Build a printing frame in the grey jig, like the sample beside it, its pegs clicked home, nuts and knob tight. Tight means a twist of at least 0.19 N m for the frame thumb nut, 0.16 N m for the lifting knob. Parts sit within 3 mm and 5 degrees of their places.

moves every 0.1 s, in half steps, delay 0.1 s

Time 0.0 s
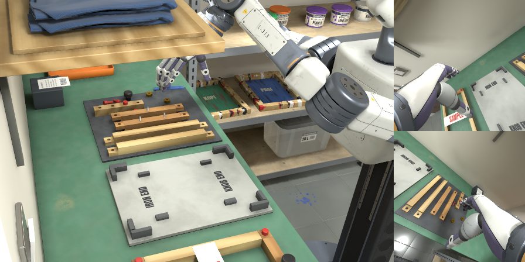C534 R511657627500600500406500466096t515488623i521606624m504606625r487607622l472604602e585665665 L496625497500600500594500535096t515512623i521394624m504394625r487393622l472396602e574611452

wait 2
Ri501500500r500489501l500498501
Ri502500500m501500500r500458494l502476507
Rm502500500r502437467l506446496
Rm502500500r503452448l507440467
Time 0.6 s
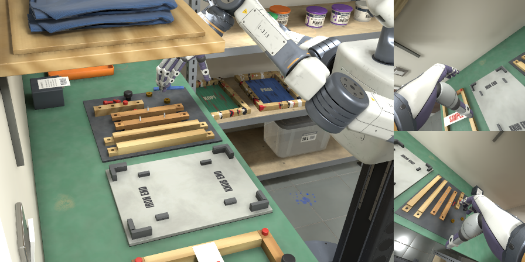C534 R511657627500600500406500466096t515488623i523605624m505606625r487574619l473587608e585665665 L496625497500600500594500535096t515512623i521394624m504394625r487393622l472396602e574611452

Ri501500500l505464455
Rr501497481l501491466
Rl500501485
Rr500500498l500501496
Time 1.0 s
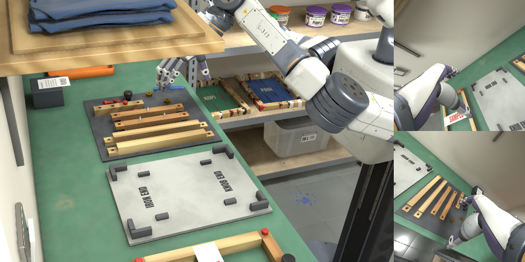C534 R511657627500600500406500466096t515488623i524605624m506606625r490539570l479538563e585665665 L496625497500600500594500535096t515512623i521394624m504394625r487393622l472396602e574611452

Rr500501496l500501498
Re487514493
Rr500500498e480522489
Re477526486
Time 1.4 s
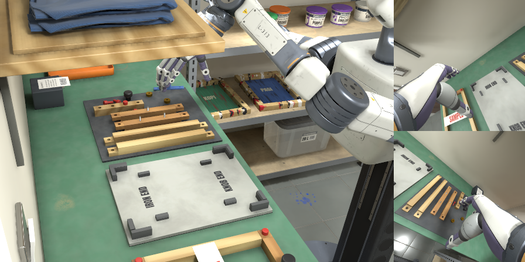C534 R511657627500600500406500466096t515488623i524605624m506606625r490540566l478539560e584666665 L496625497500600500594500535096t515512623i521394624m504394625r487393622l472396602e574611452

Re476522485
Re474522483
Re473522482
Re474524480
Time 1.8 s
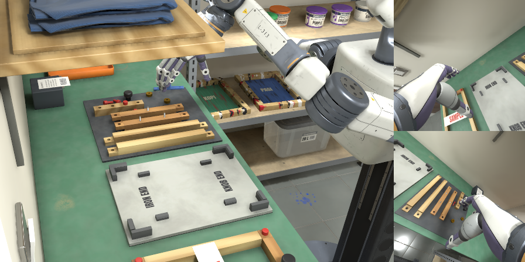C534 R511657627500600500406500466096t515488623i524605624m506606625r490540566l478539560e579671662 L496625497500600500594500535096t515512623i521394624m504394625r487393622l472396602e574611452

Re476522482
hold
hold
hold
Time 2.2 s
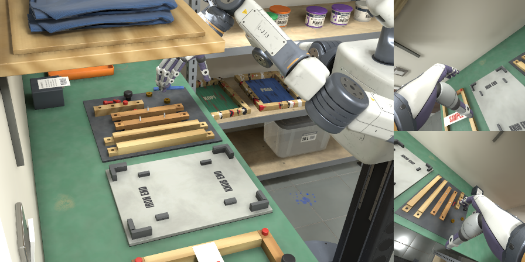C534 R511657627500600500406500466096t515488623i524605624m506606625r490540566l478539560e575675658 L496625497500600500594500535096t515512623i521394624m504394625r487393622l472396602e574611452

R487520479500484500500t500506501i500491501m500493500e513498507 L506500491
R476542456500466500500t500512501i500485501m500488500e513496507 L507500479500498500500
R467558439500454500500t500513501i500487500m500488500 L513500459500496500500
R463560435500448500500t500513500i500489500m500488500 L518500442500494500500
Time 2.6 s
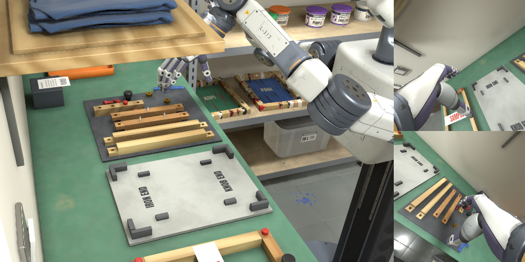C534 R508663621500600500412500452083t515497624i524593626m506597625r490540566l478539560e577674659 L497625494500600500594500535096t515512623i521394624m504394625r487393622l472396602e575611451

R462562434500446500500t500513500i500488500m500488500 L527500425500492500500
R462564431499446501500t500513500i500488500m500488500 L531500412500492500500
R463564432499448501500t500512500i500489500m500488500 L535500402500492500500
R462564431499446501500t500509500i500495500m500490500 L538500394501490499500e546510425
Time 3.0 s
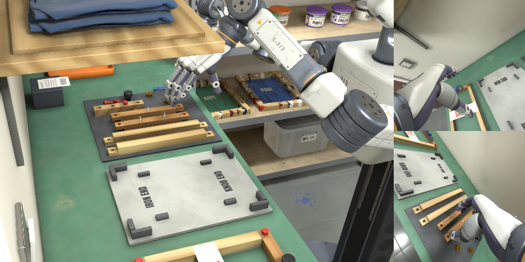C534 R501676607500600500436501423052t515513624i524578625m506582625r490540566l478539560e574672659 L503625479500600500592501540096t515512623i521394624m504394625r487393622l472396602e579613439

R460566432499446501500t500502500i500497500m500495500e448496473 L539500387501488499500e553508426
R460564432499446501500t500502500m500497500e435534449 L539500387500490500500e555510430
R460566429499446501500t500503499i500497499m500498499r500500499l501500499 L541500388499490499500
R462564431500446500500t501515497i499491499m500492498r500500498l501500498 L536500392499490499500
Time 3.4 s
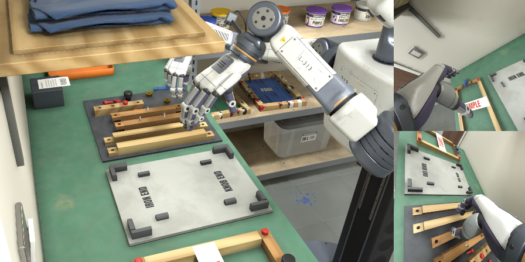C534 R493689594500600500470500405040t515519624i524574625m506574625r490540566l478539560e565672654 L511624456499600500588501547096t515512623i521394624m504394625r487393622l472396602e590616424

R462564431500446500500t500504500i500498500m500497500r500501500l500500499 L536502398500490500500
R463562432500448500500t500497501i500503501m500502501r500500501l500500501 L534500407500490500500
R464560437499450501500 L529500419500492500500
R466556441500452503500 L524500433500494500500e537504474
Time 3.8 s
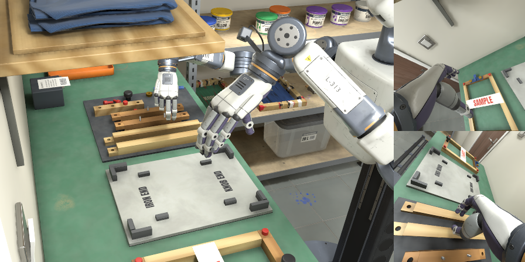C534 R485702580501600500507500400034t515523624i523572625m506572625r490540566l479539559e550681637 L519625436500600500585500553096t515512623i521394624m504394625r487393622l472396602e600620414

R471548449501460501500t500498500 L517500452500496500500
R477536461500470500500 L511498469
R487522479500482500500 L506500486
R494510492
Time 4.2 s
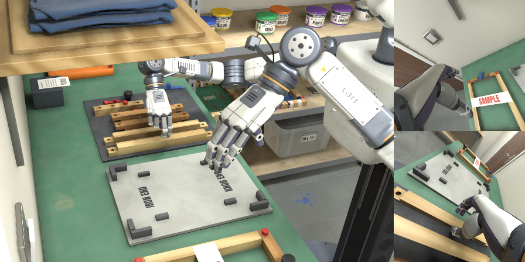C534 R480711570501600500532500405038t515520624i523573626m506573625r490540566l479539560e541682622 L522625427500600500584500555096t515512623i521394624m504394625r487393622l472396602e606621409

hold
hold
hold
hold
R500518503499498501500
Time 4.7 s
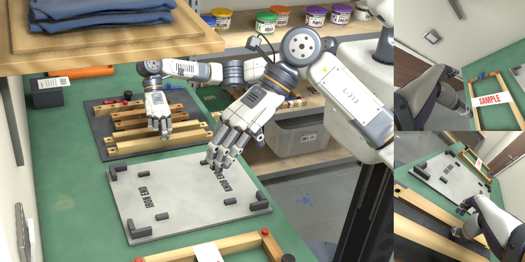C534 R480712569500600500534500406038t515520624i523573626m506573625r490540566l479539560e540682620 L522625427500600500584500555096t515512623i521394624m504394625r487393622l472396602e606621409

R500536503t500501500i500499500
R500546503t500507499i500496499m500497499r500500499l500500499
R500540500t500501500i500499500m500499500r500501500l500499500
R500526500t500507499i500496499m500496499r500500499l500500499 L500500500500498500500
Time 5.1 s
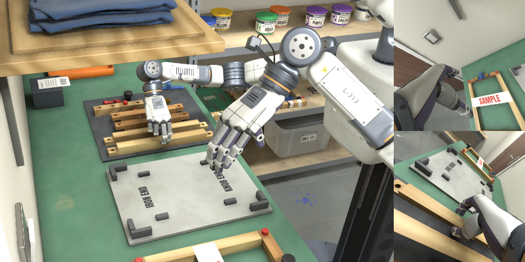C534 R480717570500600499535500406035t515522624i523572625m506572625r490540566l479539560e541684620 L522625427500600500584500555096t515512623i521394624m504394625r487393622l472396602e606621409

Rt500498500i500501500m500501500r499500500l501500500
Rt500498500i500501500m500500501
Rt500497501i500497501m500496501
Ri500496500
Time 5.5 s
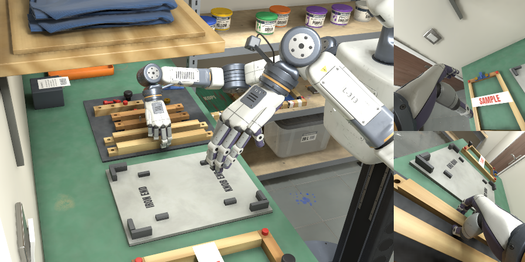C534 R480721570500600499535500406033t515523624i523571625m506571625r490540566l479539559e541685620 L522625427500600500583500556096t515512623i521394624m504394625r487393622l472396602e606621409

Ri500495500m500494500
Rt500499500i500494500m500500499
hold
Rt500502500i500499500m500499500
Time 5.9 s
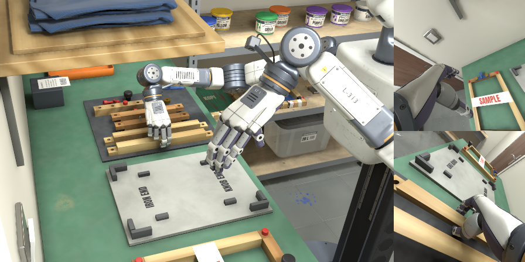C534 R480720570500600499535500406029t515522625i523566626m506566626r490540566l479539559e541685620 L522625427500600500583500556096t515512623i521394624m504394625r487393622l472396602e606621409

Rt501511498i500497498m500494499r500500499l500500499
Rt502519495i499493497m500490497r501500497l500500497
Rt502523494i498489497m500490496
Rt501521494i498489497r500500497l501500497
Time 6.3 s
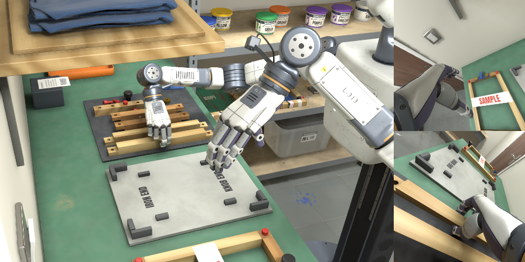C534 R480721570500600500535500406026t515524624i524564625m506565625r490540565l479539558e541685620 L522625427500600500583500556096t515512623i521394624m504394625r487393622l472396602e606621409

Rm499490496r500500497
Rr500500497l501501498
Rr500500497l500501498
hold
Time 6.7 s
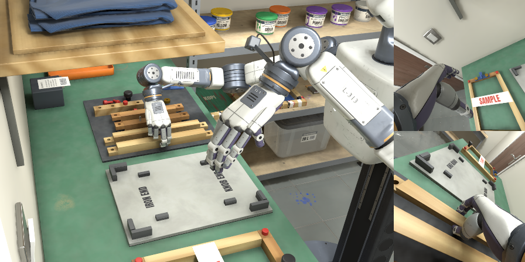C534 R480721570500600499535500406025t515525624i523564625m506564625r490540560l479540555e541685620 L522625427500600500583500556096t515512623i521394624m504394625r487393622l472396602e606621409

R500482500r500501497l500500498
R500452500
R500424500
R501410499r499501499l500501499
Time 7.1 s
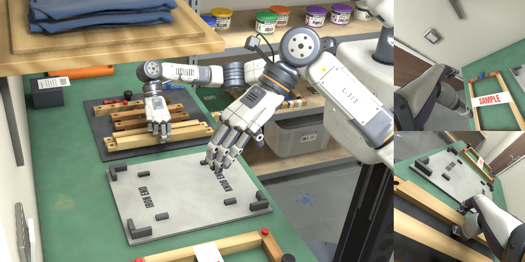C534 R480715570500600499535500406025t515525624i523564625m506564625r491541557l479540552e541684620 L522625427500600500583500556096t515512623i521394624m504394625r487393622l472396602e606621409

R501414499
R500428500e486466503
R500454500r500502499l500501499e490472507
R501478501
